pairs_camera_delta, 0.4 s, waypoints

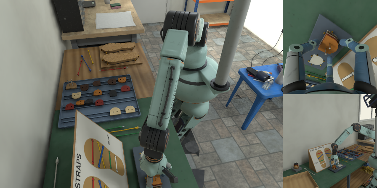R 44 314 740, 2 74 67, -97 17 -16, 61, tips 0 -39 147, 33 19 147, -33 19 146. Base. Camera 797, 0 -73 -69

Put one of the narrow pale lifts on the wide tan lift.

position x=-1 y=-49 z=-38 rotation rx=-0.1 ry=-0.8 rz=-0.7 grip=+3 thumb thumb_x=+0 thumb_y=+0 thumb_z=+0 index index_x=+2 index_y=+1 index_z=+0 middle middle_x=-1 middle_y=+1 middle_z=+1 | base forward=+0 left=+0 turn_left=+0.0
